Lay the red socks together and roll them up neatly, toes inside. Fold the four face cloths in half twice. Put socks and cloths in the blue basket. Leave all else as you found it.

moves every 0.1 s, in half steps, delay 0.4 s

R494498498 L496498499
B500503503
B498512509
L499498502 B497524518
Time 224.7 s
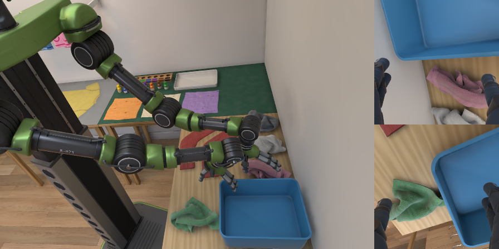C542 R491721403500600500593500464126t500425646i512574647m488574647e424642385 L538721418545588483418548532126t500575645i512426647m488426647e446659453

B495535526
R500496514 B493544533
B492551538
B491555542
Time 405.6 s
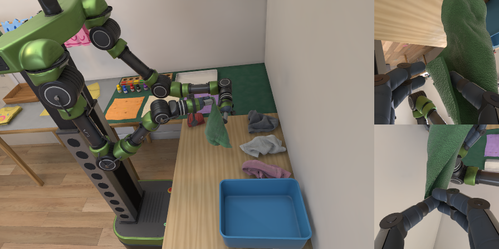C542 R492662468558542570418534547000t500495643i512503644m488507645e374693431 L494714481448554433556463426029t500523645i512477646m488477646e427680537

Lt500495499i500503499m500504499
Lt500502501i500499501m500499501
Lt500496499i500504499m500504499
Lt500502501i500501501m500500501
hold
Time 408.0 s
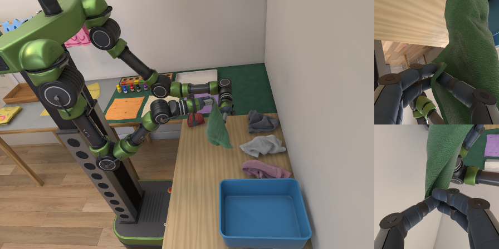C542 R492662468558542570418534547000t500495643i512503644m488507645e374693431 L494714481448554433556463426000t500507642i512492644m488492645e427680537

hold
Lt500491496i500507498m500509497
hold
hold
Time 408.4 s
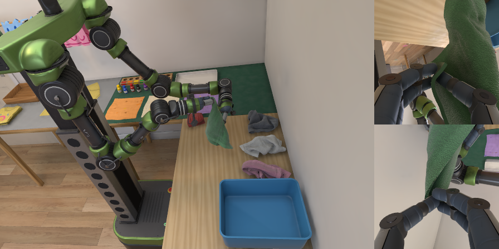C542 R492662468558542570418534547000t500495643i512503644m488507645e374693431 L494714481448554433556463426000t500507642i512493644m488492645e427680537

Li500507497
Lt500490496m500510496
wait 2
R495502497499502502500 L497496505502498497500i500508497
R491504492498506503500 L493494510502496494500t500490495
R489506488498510503500 L490494515504494491500
R486508485498510503500 L489492516505494489500
R485510483497512505500 L489490516506494487500
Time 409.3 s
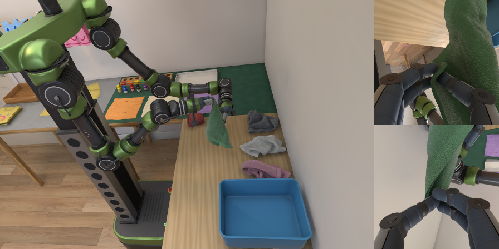C542 R492662468558542570418534547000t500495643i512503644m488507645e374693431 L494714481448554433556463426000t500507643i512493645m488492646e427680537

R487512481497514505500 L489490519509492487500
R487514481495514507500 L489490519509492487500
R487516481495514507500 L488488521509490484500
R484516481495516507500 L486486520509490484500
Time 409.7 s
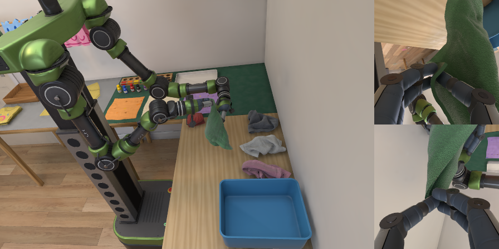C542 R491663466560544567420533550000t500495643i512503644m488507645e372694431 L493713483453557433557462427000t500507643i512493645m488492645e423682538

R484518481495516507500 L484484520509490484500
R482520480495518507500 L484482520510490482500
R482522480495518507500 L484482520510490482500
R482520480495518507500 L485482519511488481500
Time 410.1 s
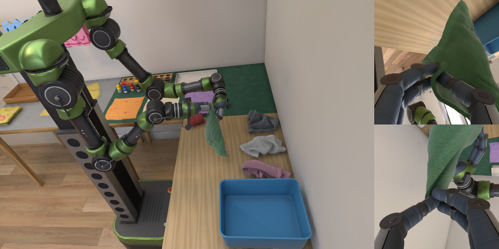C542 R489666462563548561423531556000t500495643i512503644m488507645e369694431 L491712487461565434557461428000t500507643i512493645m488492645e416685539

R484522481497518508500 L485482519511488481500
R484524481496518509500 L482480519511488481500
R483524483494520508500 L483478517511488481500
R483526483494520508500 L483478517511488481500
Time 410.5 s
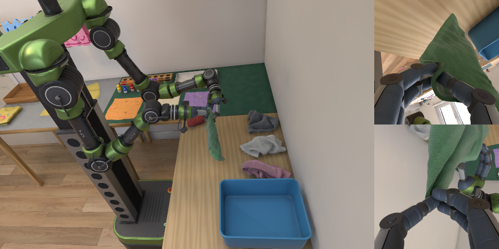C542 R486669459567552553428529563000t500495643i512503644m488507645e365693430 L489709490472572436558459429000t500507643i512493645m488492645e409688540

R483526483495520507500 L483480515511488481500
R483528486497518508500 L483480515511488481500
R483528486497518508500 L483478515511490481500
R484528489496518509500 L484476513511490481500
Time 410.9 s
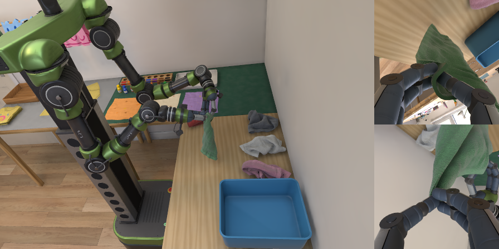C542 R484674455570557544434528570000t500495643i512503644m488507645e361693429 L487706494486578440558457431000t500507643i512493645m488492645e401691541

R484528489494518508500 L482478512510490482500
R485528490494518508500 L483478510511488484500
R485526490495518507500 L484478509511488484500
R486526493495516507500 L484478509510490482500
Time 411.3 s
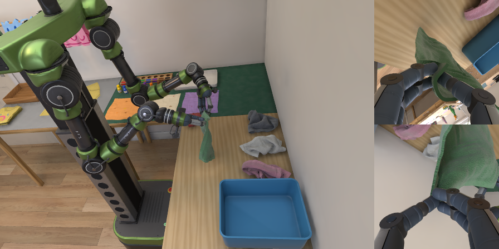C542 R481679452572561534441526576000t500495643i512503644m488507645e358693428 L485703496500583445558455432000t500507643i512493645m488492645e393692541

R486524493495516507500 L485478507509490484500
R487524494497514508500 L485480507509490484500
R487524494498514506500 L487480505507490486500
R488522496497514505500 L487482505507492486500
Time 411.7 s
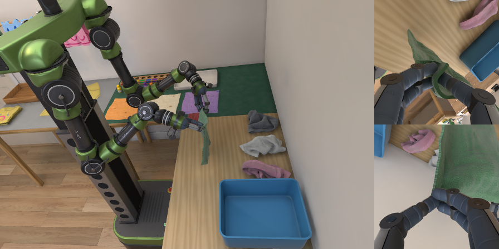C542 R479684450572565525449526582000t500495643i512503644m488507645e357693427 L482699499512586451557454433000t500507643i512493645m488492645e386693541

R488520496497512505500 L488482504506494487500
R490518498497510505500 L487484501507494490500
R492516497498510503500 L490486500506494492500
L493490500503496492500
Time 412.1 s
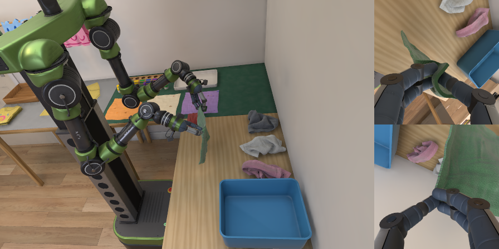C542 R477688449571568517455526586000t500495643i512503644m488507645e357693426 L481696500523587457557452434000t500507643i512493645m488492645e380694541

hold
R497500500
hold
hold
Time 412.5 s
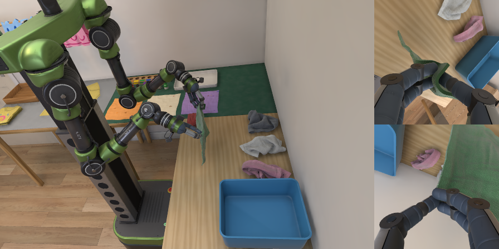C542 R475692448570570511460526588000t500495643i512503644m488507645e357693425 L479693500531587461556451434000t500507643i512493645m488492645e376694541

hold
hold
L497498500
hold
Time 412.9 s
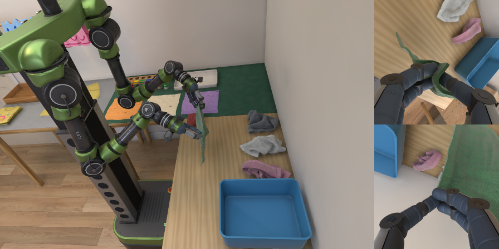C542 R475693448570571509462526588000t500495643i512503644m488507645e357693425 L479693501533586462556450434000t500507643i512493645m488492645e375694541

hold
hold
hold
hold
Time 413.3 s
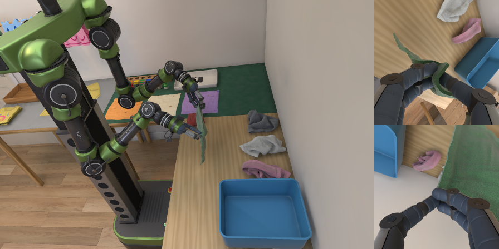C542 R475693448570571509462526588000t500495643i512503644m488507645e357693425 L479693501533586462556450434000t500507643i512493645m488492645e375694541

hold
hold
hold
hold
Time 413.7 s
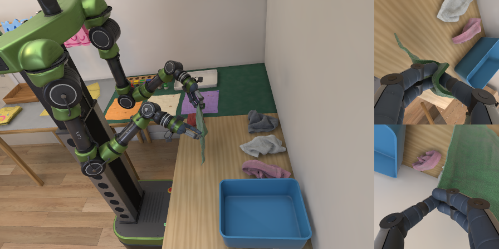C542 R475693448570571509462526588000t500495643i512503644m488507645e357693425 L479693501533586462556450434000t500507643i512493645m488492645e375694541

hold
hold
hold
R480500501 L480500501
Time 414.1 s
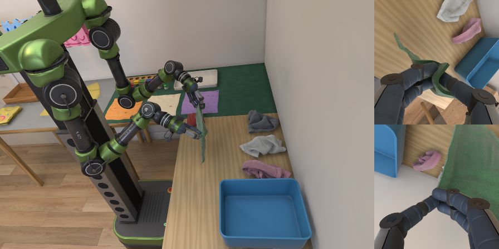C542 R475693448570571509462526588000t500495643i512503644m488507645e357693425 L479693501533586462556450434000t500507643i512493645m488492645e375694541

R462500503 L462500503
R449500503 L451502505
R449500503500500500500 L448504505
R452502503 L452508503
R458504505 L456510504
R463504504 L462512503
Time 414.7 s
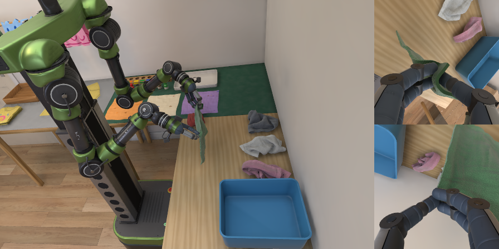C542 R471693448570571509461526588000t500495643i512503644m488507645e355692424 L475693501533586462556450434000t500507643i512493645m488492645e372693541

R464506502 L466510503
R467506502 L469512503
R470508501 L472514502
R476508503 L474516502
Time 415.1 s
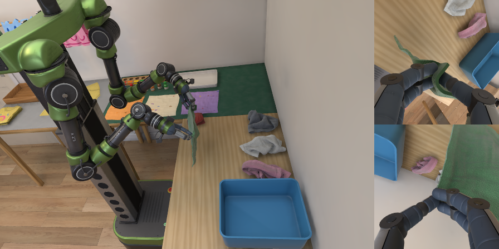C542 R463693449570571509462527588000t500495643i512503644m488507645e349691419 L467694501533586462556450434000t500507643i512493645m488492645e363692542

R480508501 L479516502
R484508501 L483516503
R487510501 L486518502
R490512500 L490518500
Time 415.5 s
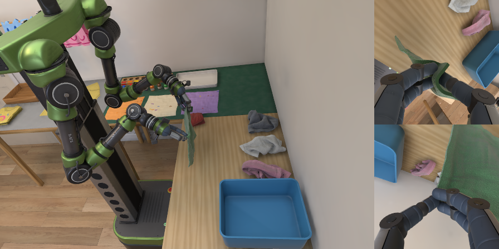C542 R458695449570571509462526588000t500495643i512503644m488507645e345689414 L462697502533586462556450434000t500507643i512493645m488492645e356691543

R493512500 L494520501
R497514500 L497522500
R502520501 L502524501
R504526501 L506526499
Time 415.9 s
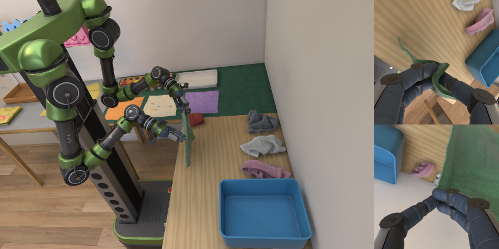C542 R455696449570571509462527588000t500495643i512503644m488507645e343688412 L459700502533586462556450434000t500507643i512493645m488492645e351690544

R510530500 L510528500
R513532499 L513532499
R516534499 L514532500
R518534498 L518534498
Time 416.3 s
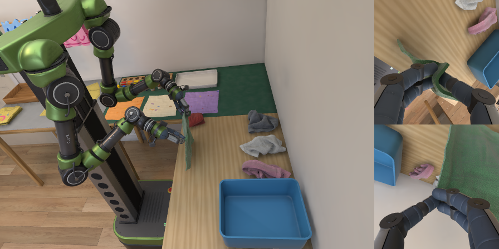C542 R455699449570571509462526588000t500495643i512503644m488507645e342687411 L459704502533586462556450434000t500507643i512493645m488492645e349689544

R523534499 L523534499
R531536497 L531536497
R538538497 L538538497
R544540496 L546540498
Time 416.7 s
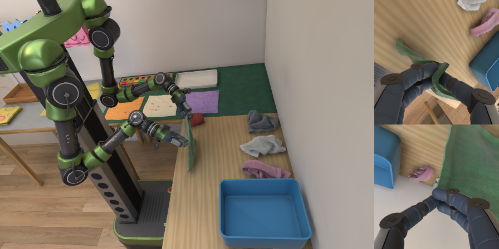C542 R458705449570571509462526588000t500495643i512503644m488507645e342687412 L462709502533586462556450434000t500507643i512493645m488492645e350689544

R549542495 L551542497
R554542496 L554542496
R557542496 L557542496
R557540496 L557540496
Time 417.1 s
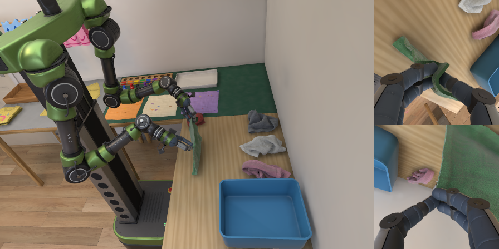C542 R463712449570571509462526588000t500495643i512503644m488507645e344689415 L467716502532586462556450434000t500507643i512493645m488492645e354690543

R557540496 L557538496
R554536496 L554536496
R549534495 L551534497
R542530495 L544530496
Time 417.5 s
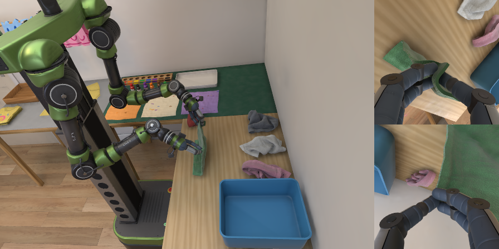C542 R473719448570571509461526588000t500495643i512503644m488507645e349691421 L477724501532587462556450434000t500507643i512493645m488492645e363692542

R537524496 L537524496
R528518498 L528518498
R521512498 L521512498
R511508498 L511508498
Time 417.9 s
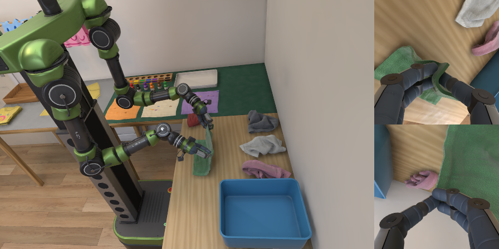C542 R484727447570571509461526588000t500495643i512503644m488507645e358693426 L488731500532586462556450434000t500507643i512493645m488492645e374694541

R506504499 L506504499
hold
hold
hold
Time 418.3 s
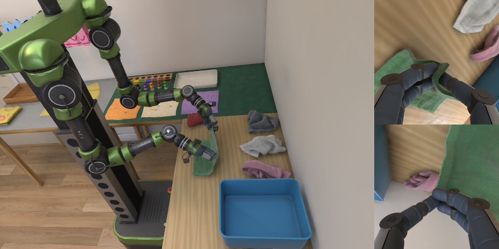C542 R488729447570571509462526588000t500495643i512503644m488507645e361693427 L492734500532586462556450434000t500507643i512493645m488492645e378694541

R484502501 L486500502
R473504503 L476502503
R463508504 L466506503
R463508504 L466506503
R462512503 L465508505
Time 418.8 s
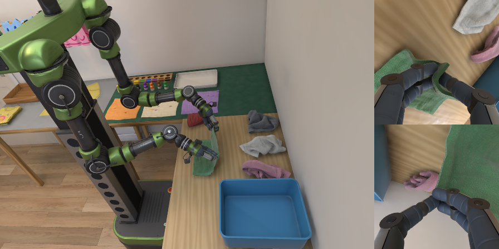C542 R489730447570571509462526588000t500495643i512503644m488507645e362693428 L493734500533586462556450434000t500507643i512493645m488492645e379694541

R463512504 L466508503
R463514504 L465512505
R463516504 L466514503
R463518504 L465514505
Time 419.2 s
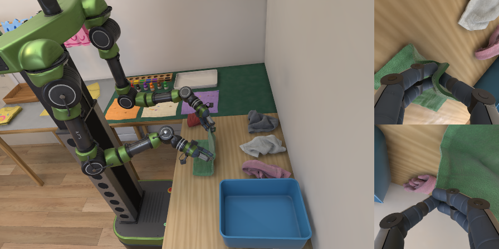C542 R483731447570571509462526588000t500495643i512503644m488507645e358693426 L488735500533586462556450434000t500507643i512493645m488492645e374694541

R462520503 L465514505
R463522504 L464518506
R462526503 L465522505
R463528504 L465524505
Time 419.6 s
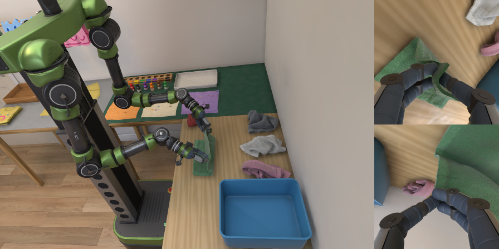C542 R477734448570571509462526588000t500495643i512503644m488507645e353692423 L482738501533586462556450434000t500507643i512493645m488492645e369693542

R463530504 L467524506
R466530503 L469524505
R469530503 L472526505
R473530503 L476524503
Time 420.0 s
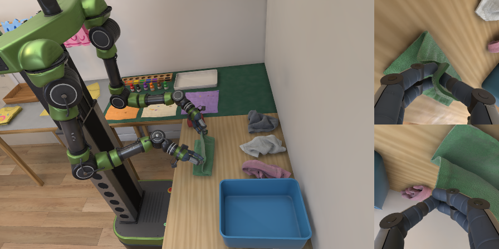C542 R471738448570571509462526588000t500495643i512503644m488507645e349691420 L476741502533586462556450434000t500507643i512493645m488492645e363692542

R476530503 L478524504
R479530502 L479524502
R482530502 L482524502
R483532503 L483524503
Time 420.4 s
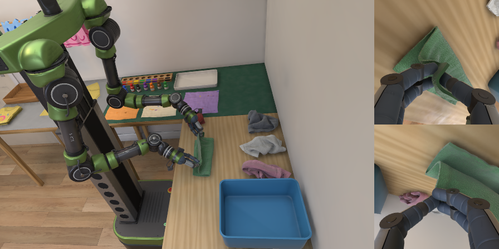C542 R465744449570571509462527588000t500495643i512503644m488507645e347690418 L471745503533586462556450434000t500507643i512493645m488492645e359692542

R484532501 L484526501
R486532502 L486526502
R489530502 L489524502
R492522501 L494516501
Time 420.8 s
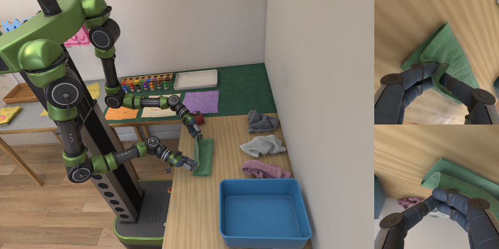C542 R462749449570571509462527588000t500495643i512503644m488507645e346689416 L468750503533586462556450434000t500507643i512493645m488492645e356691543

hold
hold
hold
L497498500
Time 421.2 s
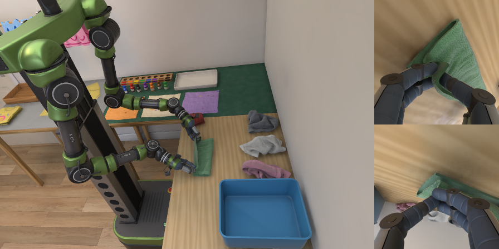C542 R459755450570571509462527588000t500495643i512503644m488507645e347689415 L466754503533586462556450434000t500507643i512493645m488492645e355691543

R500496500 L500496500
R508478499 L506484499
R517460497 L516470499
R524450497 L524462497
R527448497 L528460498
R531450497 L529462496
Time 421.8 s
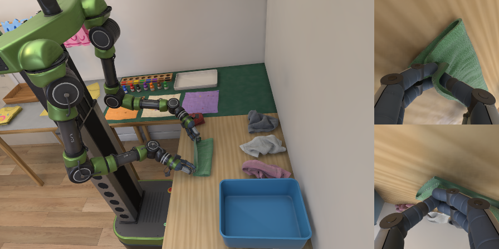C542 R459755450570571509462526588000t500495643i512503644m488507645e347689415 L466755503533586462556450434000t500507643i512493645m488492645e355691543

R532454496 L531464497
R534460497 L532468496
R537464496 L534472497
R539468496 L537476496
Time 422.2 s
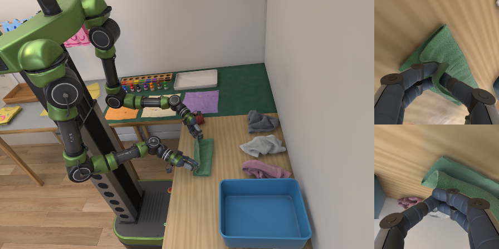C542 R463747449570571509462526588000t500495643i512503644m488507645e346690416 L470748503533586462556450434000t500507643i512493645m488492645e357691542

R544472496 L539478496
R548476494 L544478496
R552478495 L547480496
R555480494 L549482495
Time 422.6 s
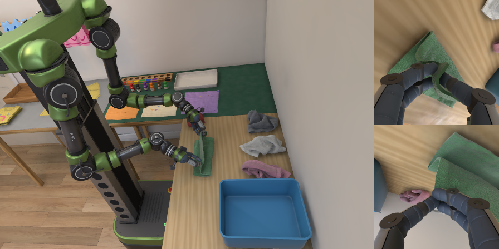C542 R470740449570571509461526588000t500495643i512503644m488507645e348690419 L476743502533586462556450434000t500507643i512493645m488492645e362692542

R554482496 L548484494
R551486494 L545488495
R547490496 L539490496
R542496495 L537496496
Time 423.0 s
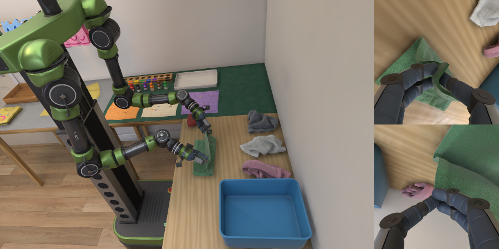C542 R479736448570571509461526588000t500495643i512503644m488507645e353692423 L484740502533586462556450434000t500507643i512493645m488492645e369693542

R539504496 L534504497
R537512496 L534512497
R537518496 L533518498
R532524496 L530522499
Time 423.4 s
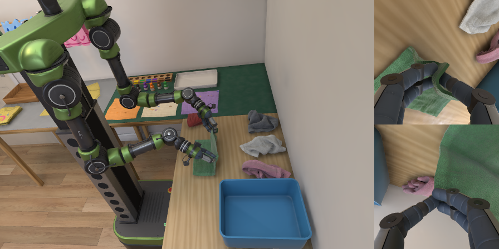C542 R488734447570571509461526588000t500495643i512503644m488507645e360693427 L492738501532586462556450434000t500507643i512493645m488492645e377694541

R529524496 L526524498
R521522498 L518522498
R514516498 L511516498
R501512498 L501510498
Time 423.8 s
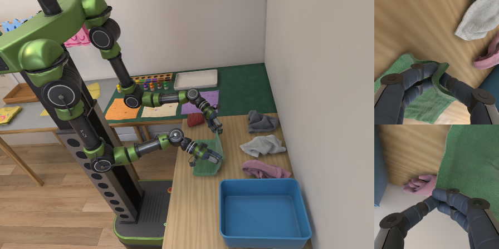C542 R495737446570571509462526588000t500495643i512503644m488507645e367694430 L498740500532586462556450434000t500507643i512493645m488492645e384693540

R493508500 L492504501
R479506502 L482502502
R469504503 L473500503
R462502503 L463500504
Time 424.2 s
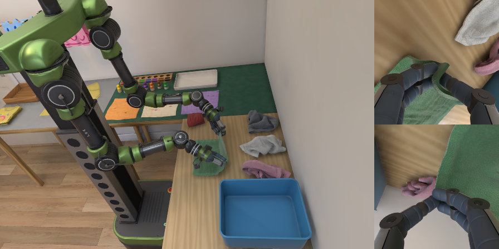C542 R499741446570571509462526588000t500495643i512503644m488507645e371694431 L502744500533586462556450434000t500507643i512493645m488492645e388693540

R456500504 L459500503
R452502503 L455500505
R449502503 L453500504
R449504503 L453502504
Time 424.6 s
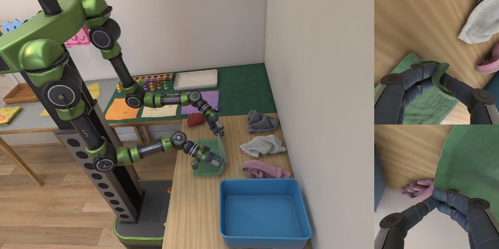C542 R495742446570571509462526588000t500495643i512503644m488507645e369694431 L499745500533586462556450434000t500507643i512493645m488492645e386693540

R451504505 L453502504
R449510503 L456504504
R449514503 L455508505
R448520505 L453514504
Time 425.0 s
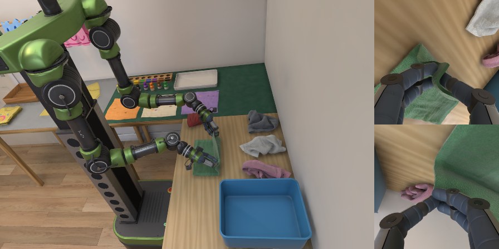C542 R487742447570571509462526589000t500495643i512503644m488507645e362693428 L491745501533586462556450434000t500507643i512493645m488492645e379694541

R448524505 L453518504
R451526505 L455520505
R455526505 L459520506
R461524504 L463518504
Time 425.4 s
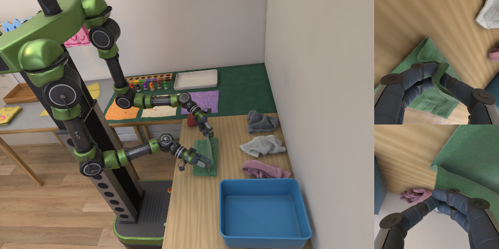C542 R479744448570571509462526588000t500495643i512503644m488507645e356692425 L483746502533586462556450434000t500507643i512493645m488492645e371693541

R464522502 L467516502
R469522503 L470516501
R472520502 L473514503
R474518502 L476514503
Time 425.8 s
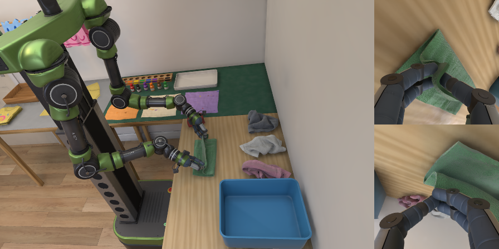C542 R471749448570571509462527588000t500495643i512503644m488507645e351691421 L476750503533586462556450434000t500507643i512493645m488492645e364693542

R476518503 L479514502
R480518501 L480514501
R483516500 L483514500
R490510500 L489508502
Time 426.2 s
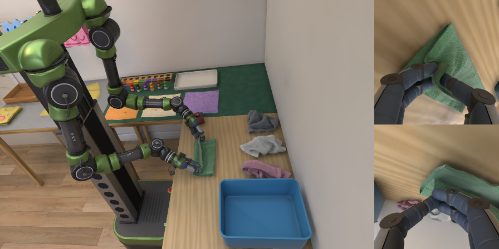C542 R465753449570571509462527588000t500495643i512503644m488507645e349690419 L471753503533586462556450434000t500507643i512493645m488492645e360692542

hold
R497502500
hold
hold
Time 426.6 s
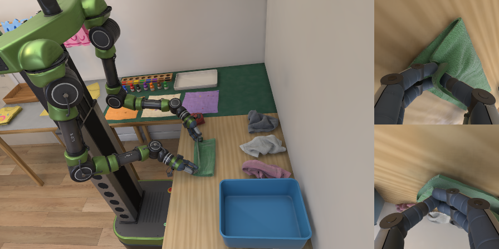C542 R462756449570571509462526588000t500495643i512503644m488507645e348690417 L468755503533586462556450434000t500507643i512493645m488492645e358691542

R493500500 L494500501
R487502498 L491502503498500499500
R484502499 L488502504
R485502497 L488502504497500498500
R487500498 L488500504
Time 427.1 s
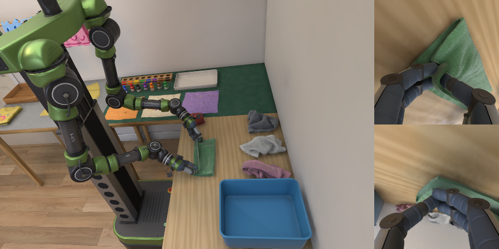C542 R462756449570571509462526588000t500495643i512503644m488507645e348690417 L468755503533586462556450434000t500507643i512493645m488492645e357691542

R488500499t500509495m500490496 L488500504497500498500
R490500500t500502498i500502500m500497498 L488500504t500497498i500501498m500503498
R492500501t500489501i500514502m500509500 L489500505t500511502i500488501m500490501
R493500500t500480503i500522503m500517502 L489500505503500502500t500521502i500480501m500481501
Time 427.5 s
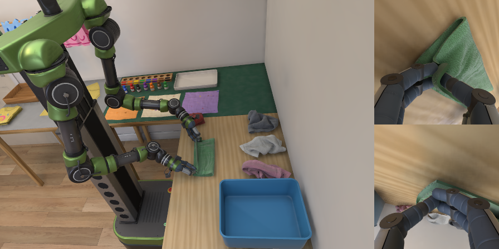C542 R459757449570571509462527588000t500495643i512503644m488507645e347690416 L466756504533586461555448435000t500507643i512493645m488492645e356691542

Rt500479503i500520503m500518502 L492500504507500505500t500522503i500480502m500480502
R496498499t500487502m500512501 L491498503510500507500t500514501i500487501m500487501
R496498499 L492498504510500510500t500505500
R494498498i500502500 L492498504510500510500i500498500
